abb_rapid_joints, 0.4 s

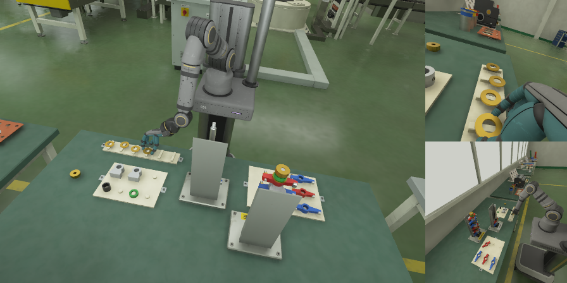R joints 17 47 1 120 75 -41 22, 421 -228 20, 44 -18 -88, -34 -94 2, 20, tips 13 16 104, 13 62 105, 6 37 58. Torso joints 536. Base. Camera 1080 92 721, -75 -6 -66, -17 98 10
MoveAbsJ [17.4,46.6,0.6,119.9,74.9,-41.4,22.0], vmax, fine, tool0;
g_MoveTo 20.1;
Set_thumb [12.9,16.4,104.5];
Set_index [12.8,61.6,105.2];
Set_middle [5.5,36.6,58.1];
Set_torso [536.0];
Set_base [0.0,0.0,0.0];

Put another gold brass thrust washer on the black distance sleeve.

MoveAbsJ [17.3,43.4,0.9,121.3,77.2,-41.2,19.4], vmax, fine, tool0;
g_MoveTo 5.2;
Set_thumb [13.6,20.0,103.4];
Set_index [13.2,57.8,104.7];
Set_middle [5.5,36.5,58.0];
Set_base [0.0,0.1,0.0];
